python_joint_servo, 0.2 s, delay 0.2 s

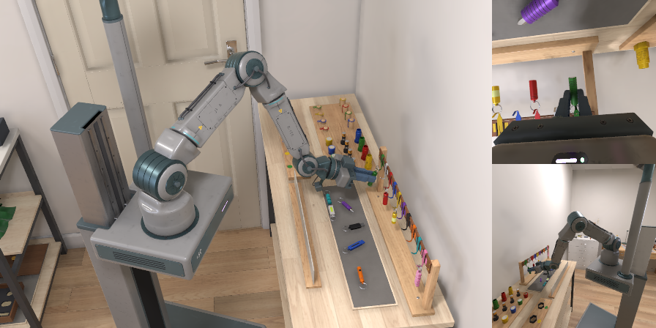R joints -68 61 -27 112 24 -49 20, 564 401 111, 86 36 -36, -38 92 2, 14. Torso joints 592. Base. Camera 685 -926 1218, -30 73 -62, 94 32 -7
arm.servo_j([-1.194, 1.056, -0.475, 1.952, 0.415, -0.851, 0.342])
arm.gripper.move(0.014)
torso.move(0.592)
base.move(0.000, 0.000, 0.000)

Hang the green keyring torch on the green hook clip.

arm.servo_j([-1.179, 1.087, -0.469, 1.916, 0.417, -0.847, 0.342])
arm.gripper.move(0.000)
